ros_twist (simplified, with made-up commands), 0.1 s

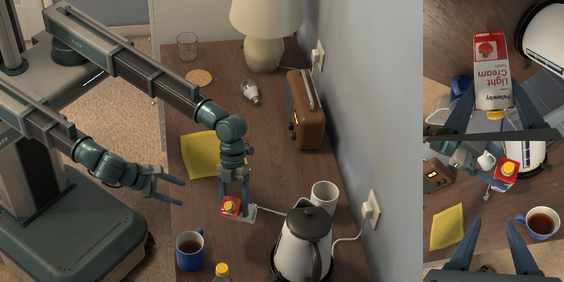R 672 -21 956, 38 61 -70, 49 -77 -40, 44. L 807 56 911, 33 -32 -89, 94 21 27, 54. Camera 1425 -798 2302, -44 53 -73, 77 63 0

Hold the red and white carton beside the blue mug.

right_twist: {linear: {x: 0.076, y: 0.003, z: -0.003}, angular: {x: 0.06, y: 0.15, z: -0.25}}
right_gripper: {position: 0.044}
left_twist: {linear: {x: -0.037, y: -0.061, z: -0.037}, angular: {x: 0.32, y: 0.25, z: -0.96}}
left_gripper: {position: 0.052}
